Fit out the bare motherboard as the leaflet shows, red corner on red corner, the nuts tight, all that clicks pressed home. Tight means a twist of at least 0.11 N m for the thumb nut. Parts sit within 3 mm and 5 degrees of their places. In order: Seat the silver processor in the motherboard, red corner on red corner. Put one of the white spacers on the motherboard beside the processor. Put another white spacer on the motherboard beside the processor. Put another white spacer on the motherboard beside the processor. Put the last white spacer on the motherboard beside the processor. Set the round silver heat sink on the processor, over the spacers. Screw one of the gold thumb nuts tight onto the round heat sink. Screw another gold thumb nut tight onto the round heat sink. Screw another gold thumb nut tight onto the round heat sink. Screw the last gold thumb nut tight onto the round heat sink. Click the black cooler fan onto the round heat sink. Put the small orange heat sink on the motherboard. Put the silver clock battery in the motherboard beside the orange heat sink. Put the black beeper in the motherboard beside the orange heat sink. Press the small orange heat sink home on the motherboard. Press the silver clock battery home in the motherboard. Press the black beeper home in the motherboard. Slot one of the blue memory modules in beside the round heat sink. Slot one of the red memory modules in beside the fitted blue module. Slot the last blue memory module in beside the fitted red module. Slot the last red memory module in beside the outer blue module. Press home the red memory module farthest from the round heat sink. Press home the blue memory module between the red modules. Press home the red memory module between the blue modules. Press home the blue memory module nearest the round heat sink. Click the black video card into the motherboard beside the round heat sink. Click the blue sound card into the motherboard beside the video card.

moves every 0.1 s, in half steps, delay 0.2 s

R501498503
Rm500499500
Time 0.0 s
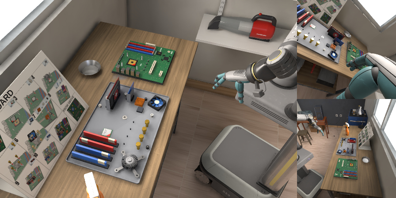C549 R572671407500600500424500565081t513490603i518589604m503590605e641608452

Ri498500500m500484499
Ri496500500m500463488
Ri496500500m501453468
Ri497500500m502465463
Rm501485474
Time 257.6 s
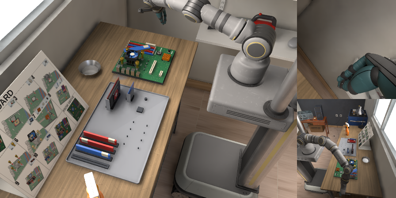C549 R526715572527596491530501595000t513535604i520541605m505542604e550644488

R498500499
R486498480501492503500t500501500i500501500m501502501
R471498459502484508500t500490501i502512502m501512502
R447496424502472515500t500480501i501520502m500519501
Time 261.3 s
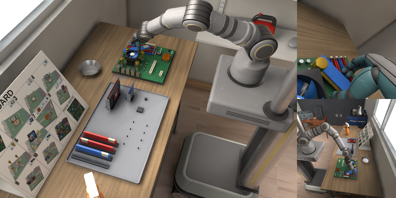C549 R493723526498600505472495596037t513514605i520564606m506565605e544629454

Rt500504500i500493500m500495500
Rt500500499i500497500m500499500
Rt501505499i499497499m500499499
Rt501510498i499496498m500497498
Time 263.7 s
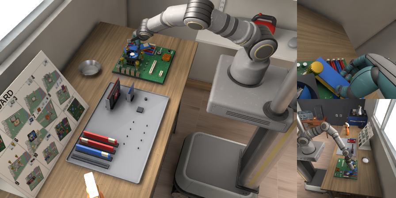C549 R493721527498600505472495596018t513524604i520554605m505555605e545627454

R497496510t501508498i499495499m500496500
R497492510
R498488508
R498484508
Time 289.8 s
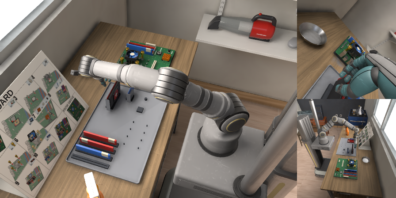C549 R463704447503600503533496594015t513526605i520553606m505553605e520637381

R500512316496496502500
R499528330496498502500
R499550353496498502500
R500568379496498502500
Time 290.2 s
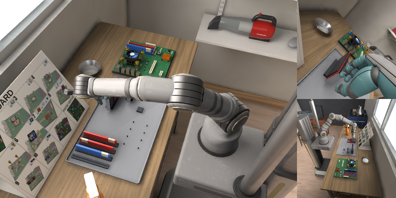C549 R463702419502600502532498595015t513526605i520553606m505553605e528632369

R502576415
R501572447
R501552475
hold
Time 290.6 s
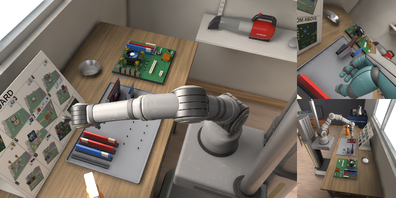C549 R463710398500600500530500595015t513526605i520553606m505553605e530635362

hold
hold
hold
hold
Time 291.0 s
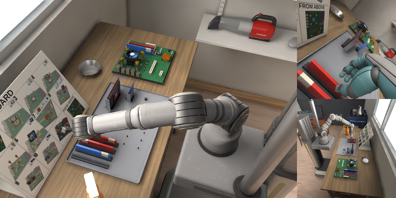C549 R463717395500600500530500595015t513526605i520553606m505553605e528637360

R501512503
R501524503503500499500
R501530503
R499526502
R499516502500500500500
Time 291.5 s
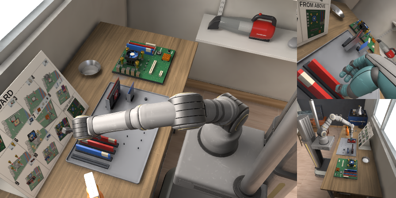C549 R463718395500600500530500595015t513526605i520553606m505553605e528638360

hold
hold
hold
hold
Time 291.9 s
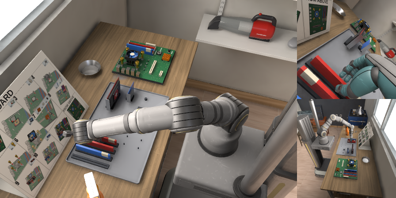C549 R463721395500600501530499595015t513526605i520553606m505553605e527640359

Rt500506500i500494500m501495500
hold
Rt500506500i500494500m500494500
Rt500506500i500493500m500494500
Rt500501499i500499499m500494499
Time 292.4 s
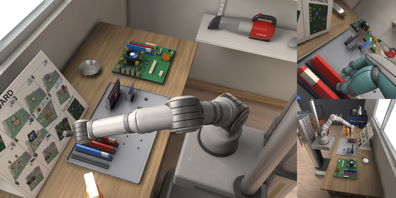C549 R463722395500600501530499595006t513530605i520548606m506549606e527640359

Rt500506498i499497499m500498499
Rt501511496i499496498m499498498
Rt501514495i499495498m499497497
Rt501512496
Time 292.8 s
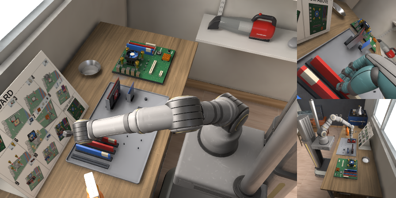C549 R463722395500600501530499595004t513530605i520546606m506546606e527640359

Ri498494498m500495498
hold
hold
R502490501
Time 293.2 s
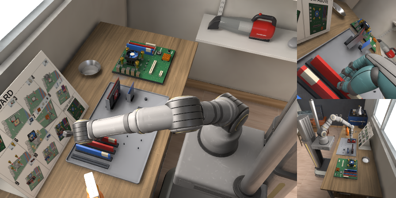C549 R463722395500600501530499595003t513532605i520547606m506547605e527640359

R502476501
R502446508
R506410522
R513386552
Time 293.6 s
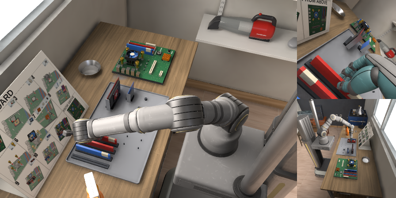C549 R463720395500600501530499595003t513532605i520547606m506547606e527639359

R525378591
R536394631
R544420661
R550450679
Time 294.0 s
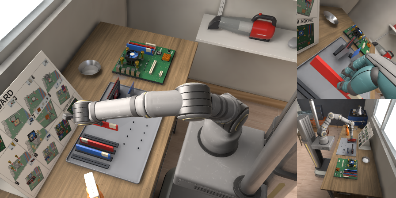C549 R465704403500600501530499595003t513532605i520547606m506547606e532632363

R552474690
R555488693500500500500
R554496695
R554498695
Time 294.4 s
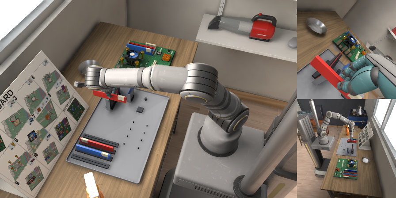C549 R472696429500600500530499595003t513532605i520547606m506547606e535625373

R554500695
R554500695
R554500695
R554500695
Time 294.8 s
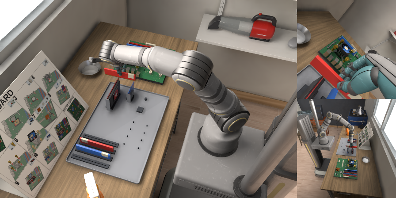C549 R480696458500600500530500595003t513532605i520547606m506547606e532624383

R552500694
R551502691
R550508686
R548522678
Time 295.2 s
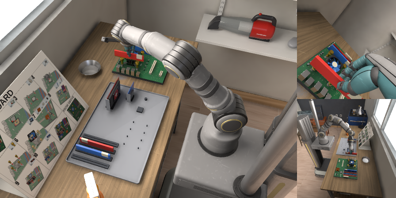C549 R487696487501600500530500595003t513532605i520547606m506547606e527628398

R544536664
R538556644499498502500
R530576618
R522588585
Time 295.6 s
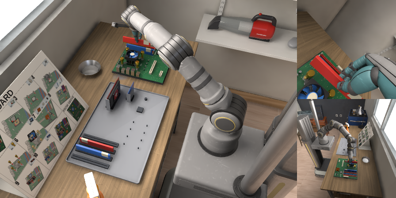C549 R495698514501600500530499595003t513532605i520547606m506547606e525638417

R512588554
R506570529
R502544513
hold
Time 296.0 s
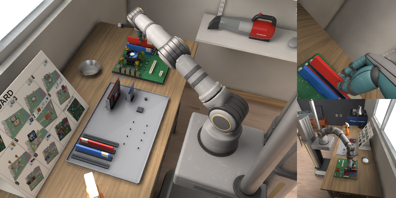C549 R498711527501600499530500595003t513532605i520547606m506547606e526650430

R500506500502500501500
R500502500
hold
hold
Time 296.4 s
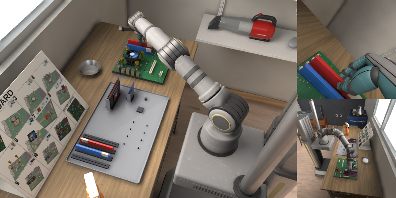C549 R498715528500600500530500595003t513532605i520547606m506547606e526653432

R498502499503504499500
R498504499505506499500
hold
hold
R498500499503502499500
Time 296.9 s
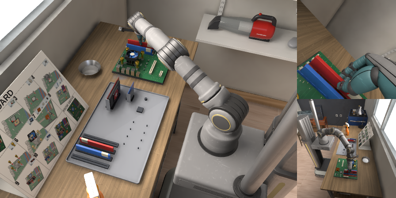C549 R498715528500600501531499595003t513532605i520547606m506547606e525653432

hold
hold
hold
R503500499
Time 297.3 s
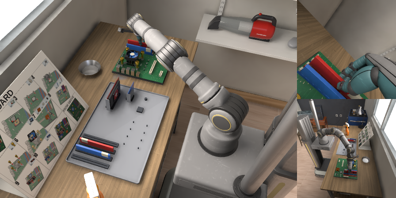C549 R498715528501600503532497595003t513532605i520547606m506547606e524653431

R503502499500498500500
R503508499
R500512500
R500514500
R500514500
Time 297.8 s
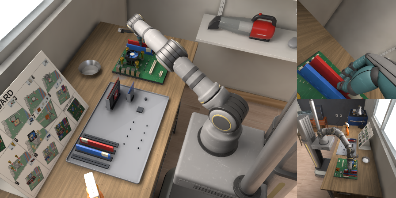C549 R498716528501600503532497595003t513532605i520547606m506547606e524653431

R500514500t502510497m499494497
R500514500
R500514500498500499500
hold
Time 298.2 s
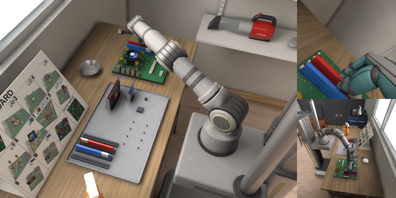C549 R498717528501600504532496595002t513532605i520547606m506547606e524654431

hold
hold
hold
R498512496507500497500t502518493i498490496m499491495
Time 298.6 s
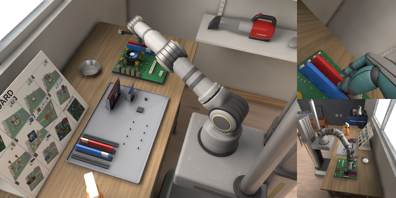C549 R498718528501600503532497595002t513532605i520547606m505547605e524654431

R499516495512500496500t504529485i496484492m499485491
R497520493t505534480i496481490m499483489
R497528493i494482491
R496534495t505534480
R499538495i495481490
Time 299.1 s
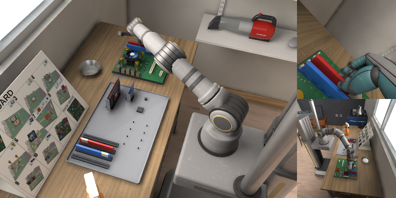C549 R498718528502600508532492595000t513533604i523545605m504546605e522654429

R499542495
R499544495
hold
hold
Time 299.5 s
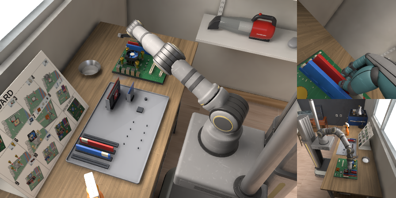C549 R498719528502600510531490594000t512535603i520547606m505548605e522654428

R499528497
R500518500
R500510500
R500502500
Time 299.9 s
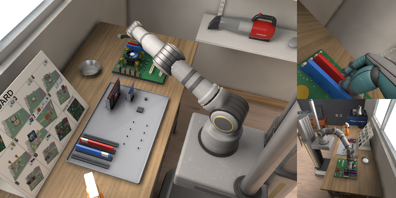C549 R498720527502599510531490594000t512535603i521548606m505548605e521655428

R500502500
hold
hold
hold
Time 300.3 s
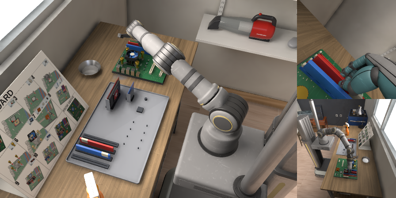C549 R498719527502600509531491594000t512535604i521547606m505548605e522654428

Rt502518492i497490496m500491496
Rt500501500i500499500m500499500
Rt500499500i500501500m500501500
Rt500499500i500501500m500501500
Rt500498499i500502499m500502499
Rt500497499i500502499m500502499
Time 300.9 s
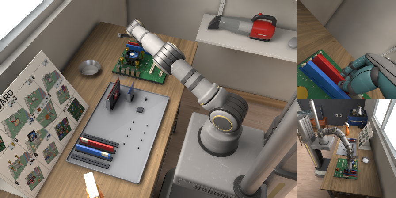C549 R498719527503600509531491594003t512533604i521549606m505549606e522654428

Rt500493500i500505499m500505499
Rt500492501i499503500m500503500
Rt500491502m500501501
Rt500490502m500499501
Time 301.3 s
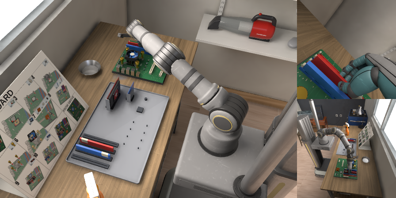C549 R498719528502600509531491595007t513532603i521552605m505552604e522654429

R498504499t500490502i500499500
R499502502t499489502
R499492502t499489502
R500472500t499489502
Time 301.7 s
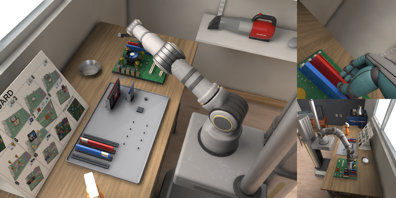C549 R498719528502600509532491594011t513530603i520553605m505553605e522654429

R499438495
R497394486500500500500
R498364468495500501500
R498346445489502503500t500503500
